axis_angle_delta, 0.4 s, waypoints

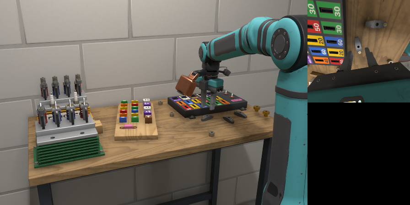R 608 -177 64, 0 1 -100, -99 -16 0, 38. Base. Camera -335 613 531, 82 -46 -35, -49 -87 0

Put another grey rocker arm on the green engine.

position: 0.1 0.0 -4.5; rotation: -0.42 0.01 -0.91 0.8
base: 0.0 0.0 0.0
